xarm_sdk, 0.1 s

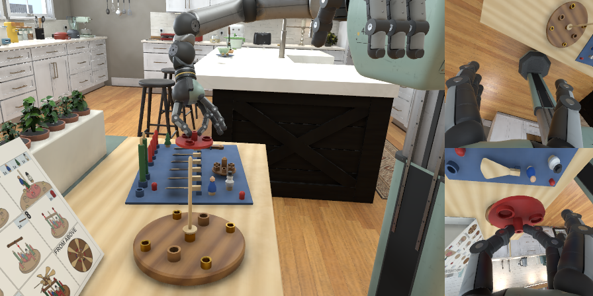R 496 -242 205, -5 55 -83, -100 0 6, 10, tips 0 -15 144, 23 78 145, 0 13 146, -23 78 145. L 418 299 479, 0 0 -100, 0 -100 0, 126, tips 0 76 145, 23 -74 147, 0 -74 147, -23 -74 147. Base. Camera 683 680 493, -26 -90 -34, -96 27 3
right.set_servo_cartesian([496.4, -241.9, 205.1, 175.7, 33.4, -92.6])
right.set_gripper_position(70)
right.move_thumb(0.0, -15.1, 143.8)
right.move_index(23.0, 77.7, 144.7)
right.move_middle(0.0, 12.9, 146.0)
right.move_ring(-23.0, 77.6, 144.7)
left.set_servo_cartesian([417.6, 299.1, 478.9, -180.0, 0.1, 0.0])
left.set_gripper_position(850)
left.move_thumb(0.0, 75.7, 144.9)
left.move_index(23.0, -74.0, 146.6)
left.move_middle(0.0, -74.0, 146.6)
left.move_ring(-23.0, -74.0, 146.5)
base.move(0.0, 0.0, 0.0)

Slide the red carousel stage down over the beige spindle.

right.set_servo_cartesian([527.2, -193.3, 222.2, 176.2, 33.6, -100.9])
right.set_gripper_position(1)
right.move_thumb(0.0, 3.9, 134.9)
right.move_index(23.0, 78.3, 144.7)
right.move_middle(0.0, -17.1, 129.9)
right.move_ring(-23.0, 78.3, 144.7)
left.set_servo_cartesian([417.8, 299.5, 478.7, -180.0, 0.1, 0.0])
